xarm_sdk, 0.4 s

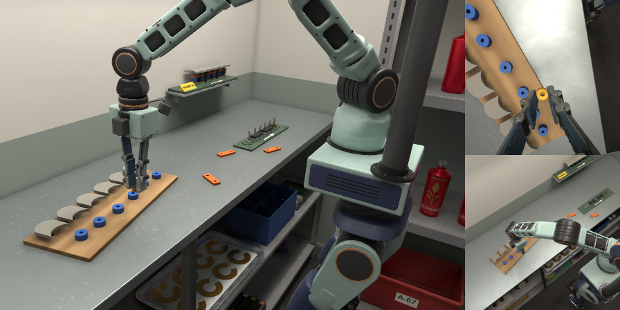R 445 356 108, 0 1 -100, -100 0 0, 21. Base. Camera -156 963 531, 46 -80 -38, -86 -51 6
arm.set_servo_cartesian([445.5, 356.4, 108.4, -180.0, 0.8, -90.3])
arm.set_gripper_position(126)
base.move(0.0, 0.0, 0.0)

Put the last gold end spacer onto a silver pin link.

arm.set_servo_cartesian([450.5, 235.5, 108.4, -180.1, 0.3, -89.7])
arm.set_gripper_position(62)
base.move(0.0, -0.1, 0.0)
